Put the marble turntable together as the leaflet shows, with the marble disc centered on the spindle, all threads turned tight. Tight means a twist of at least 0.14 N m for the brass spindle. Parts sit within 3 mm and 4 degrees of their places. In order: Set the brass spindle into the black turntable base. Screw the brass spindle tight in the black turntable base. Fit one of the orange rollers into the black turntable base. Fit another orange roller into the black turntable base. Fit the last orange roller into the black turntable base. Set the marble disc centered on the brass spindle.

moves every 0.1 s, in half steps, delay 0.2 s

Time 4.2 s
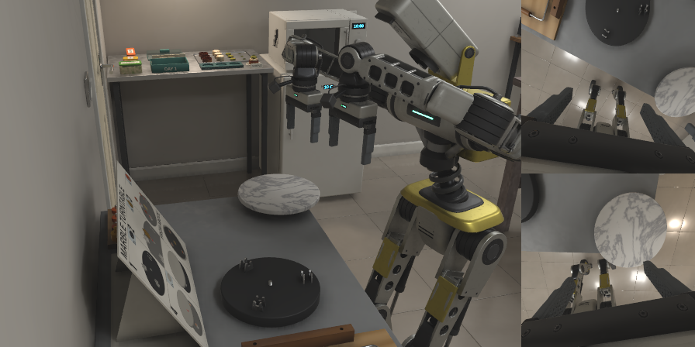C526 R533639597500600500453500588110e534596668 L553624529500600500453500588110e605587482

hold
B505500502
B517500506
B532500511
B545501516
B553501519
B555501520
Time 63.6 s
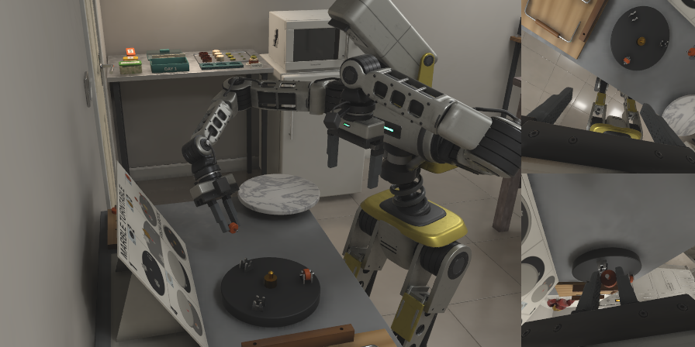C526 R487679533543575449574503567025e488619629 L550624499500600500445500584110e601588452

R499512474
R498506489
hold
hold
hold
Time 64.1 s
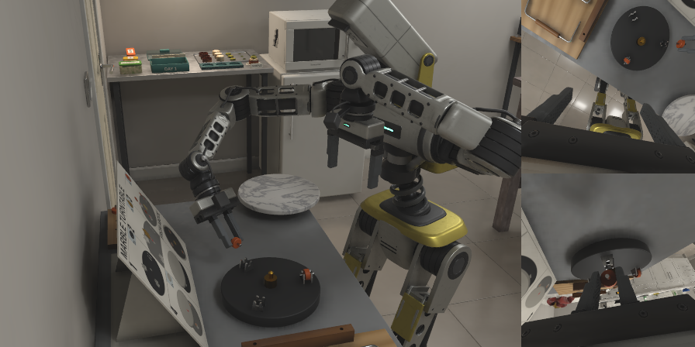C526 R488682525547571447575500566025e486623619 L550624499500600500445500584110e601588452

R507502492
R514504484
R522506474498500499500
R525508471
R521518476
R514526486
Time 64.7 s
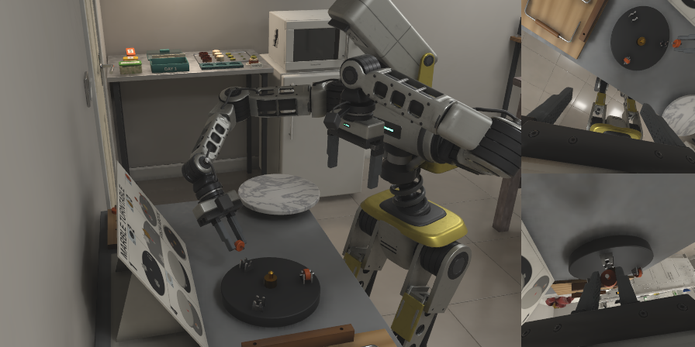C526 R491683521547571447575500566025e486623617 L550624499500600500445500584110e601588452

R506528494
R501524498
R500522500
R500516500
R500512500
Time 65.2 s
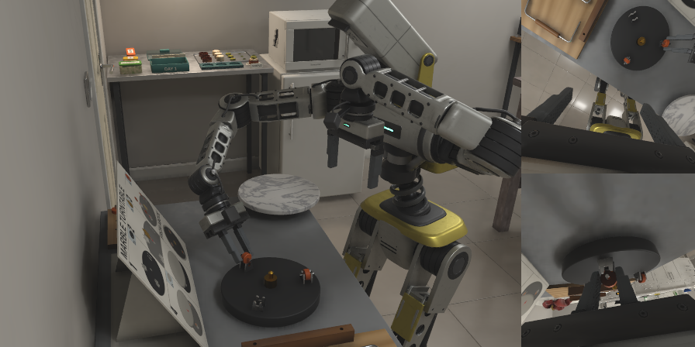C526 R494689518547570447575500566025e486627613 L550624499500600500445500584110e601588452

hold
R500502500
hold
hold
R500500500500500500513
hold
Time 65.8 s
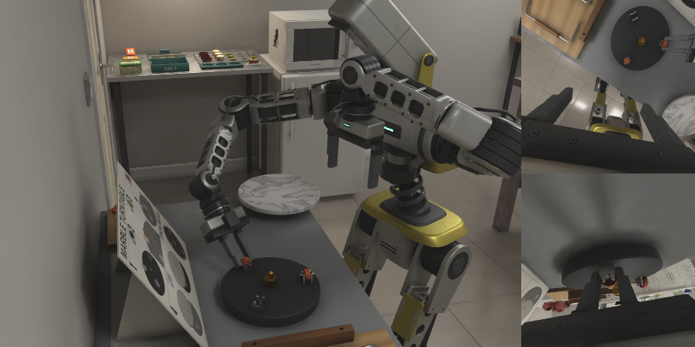C526 R494692518547570447575500566025e486628613 L550624499500600500445500584110e601589452

hold
hold
R500494500
R500480500
R494462506501500504500
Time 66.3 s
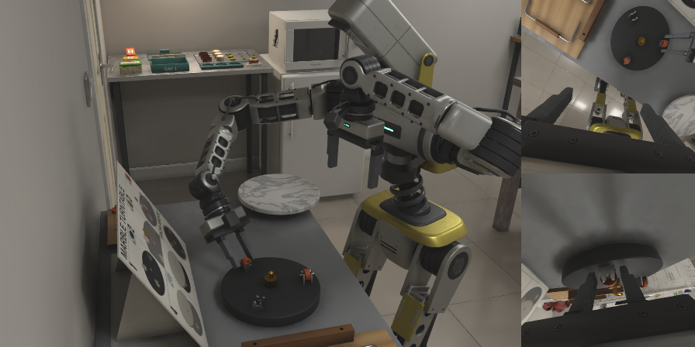C526 R494692518547570447575500566038e486628613 L550624499500600500445500584110e601589452

R482444515499498510500
R462438529496494522500e499448533
R440446549495490537500e502446547
R425458560498486548500
R417470566500484553500
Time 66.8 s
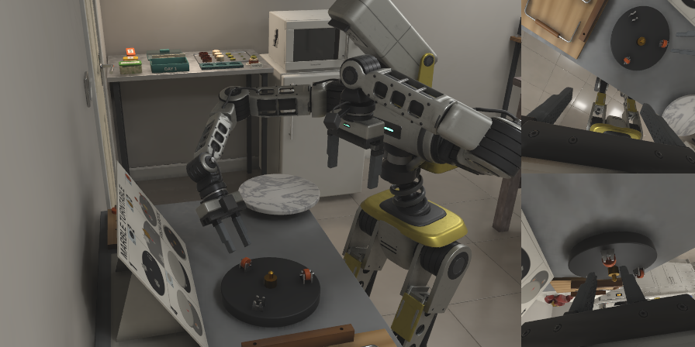C526 R490681521541574447574508567038e486620617 L550624499500600500445500584110e601589452

R414480569502484554500
R411486570503482552500
R410490572507482551500
R407494575510482548500
R407498575511482546500e515488535
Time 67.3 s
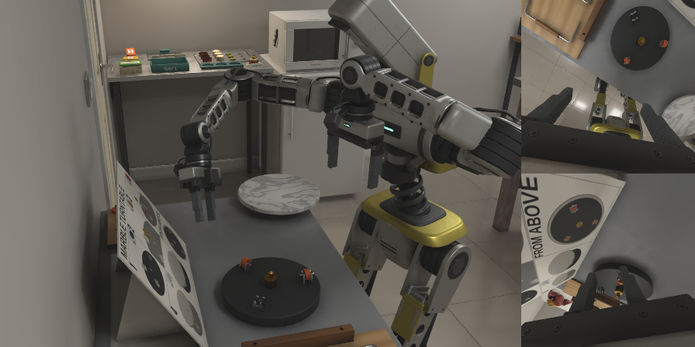C526 R465672541507587450548541578038e490612635 L550624499500600500445500584110e601588452

R407500575514484545500e516490533
R409502576515484546500
R409504576518484545500
R409508576521484543500
R409512576523484542500
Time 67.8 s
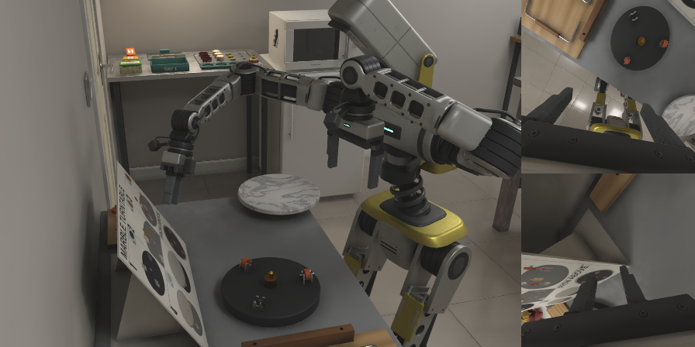C526 R442672559478588458517545587038e493611642 L550624499500600500445500584110e601589452

R412514575527484544500
R412518575529484544500e502504505
R417522570530484541500
R424524564530488536500
R436530554523492530500
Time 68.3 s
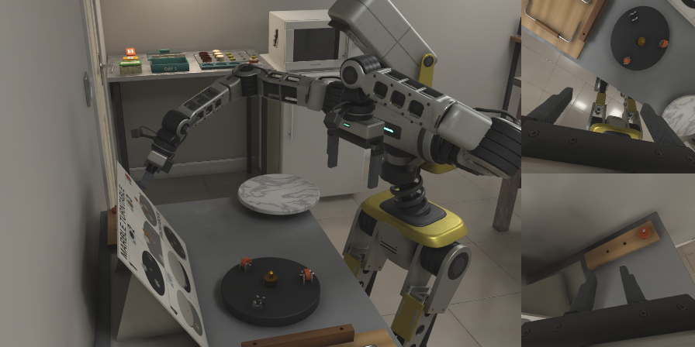C526 R415676582446580474485522596038e494613645 L550624499500600500445500584110e601589452

R449534541518494521500
R466532528512496513500
R482524515
R491514507501500503500
hold
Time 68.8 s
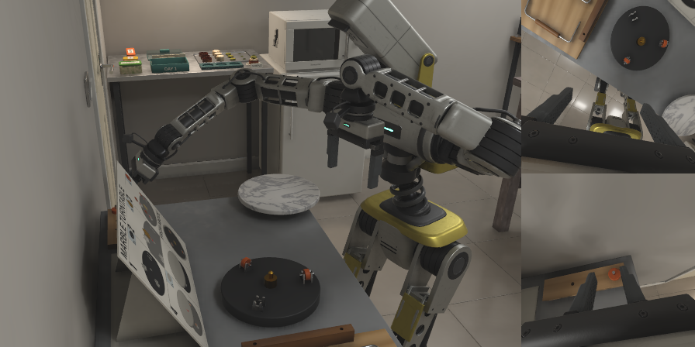C526 R401683593432571483476501597038e493617643 L550624499500600500445500584110e601589452

hold
hold
hold
R496508499
R491520497
R487532495
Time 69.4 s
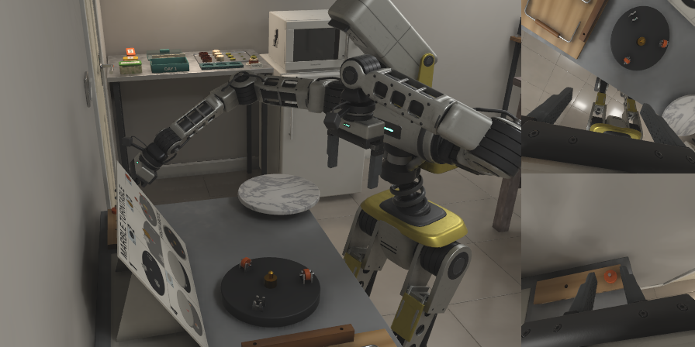C526 R400685594431571483476500597038e492618641 L550624499500600500445500584110e601589452

R487538495
R491534497
R494528498
R498518499
R497510501
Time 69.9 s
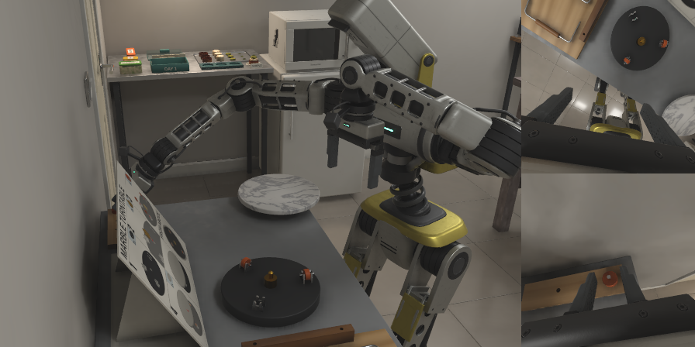C526 R397694593431571483476500597038e490622636 L550624499500600500445500584110e601589452

hold
R500502500
hold
R500500500500500500462
hold
R500500500
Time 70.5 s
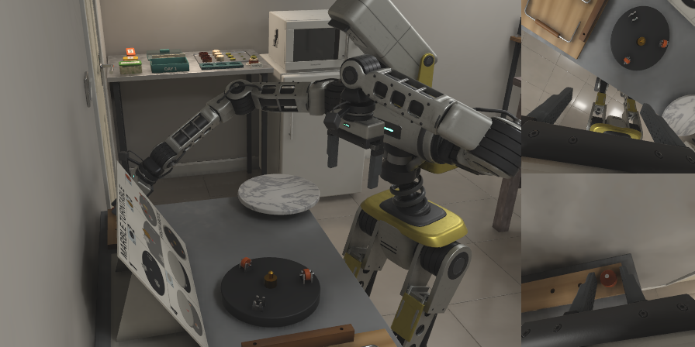C526 R397696593431571483476500597038e490623635 L550624499500600500445500584110e601589452

hold
hold
hold
R500486500
R504470501498502499500
R523452506494504498500
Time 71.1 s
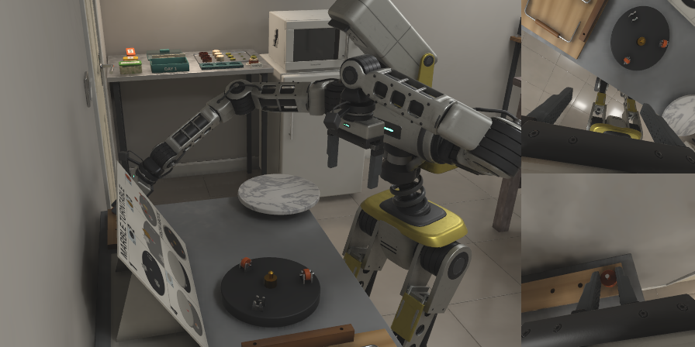C526 R397695593431571483476500597025e490623635 L550624499500600500445500584110e601589452

R550442509489506496500
R577442494476514489500
R595448472464524483500e539480563
R600458453456530480500e533486550
R599470442453532477500
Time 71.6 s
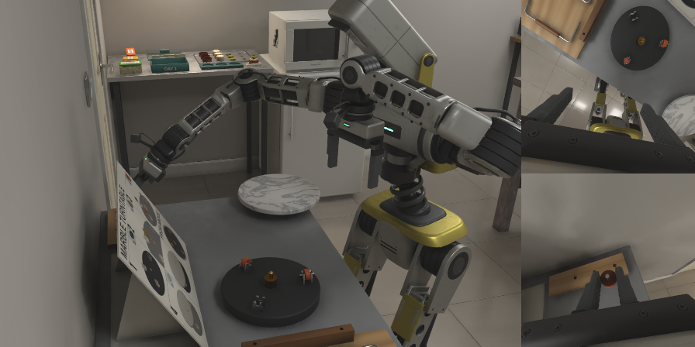C526 R410682593434572479485514598025e495617648 L550624499500600500445500584110e601589452

R598478435452532474500
R597484431453532472500
R597488426455532471500
R596490422460530471500
R593492419461530471500
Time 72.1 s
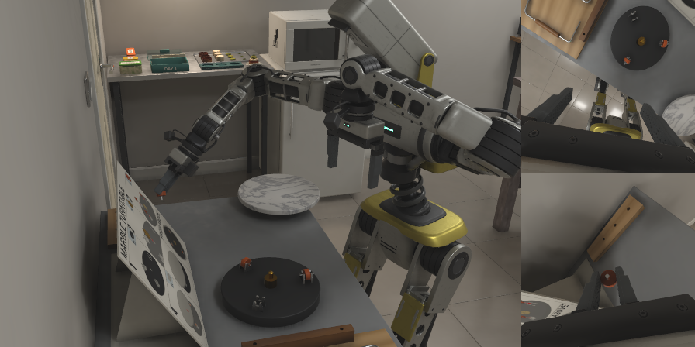C526 R439674574443574465525556579025e502617657 L550624499500600500445500584110e601588452

R591494418462530469500e479500471
R592496416465530468500e473498463
R590498415465530468500e470502453
R587502412467530469500
R585504411467530467500
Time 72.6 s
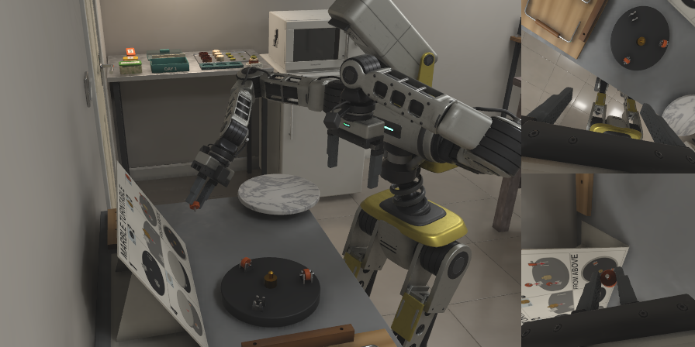C526 R464673552453575454560566545025e496617648 L550624499500600500445500584110e601589452

R584504409468530465500
R582504408467530463500
R578508407467532461500e477530415
R574510407470532459500e483534411
R571512404471532458500e492546410
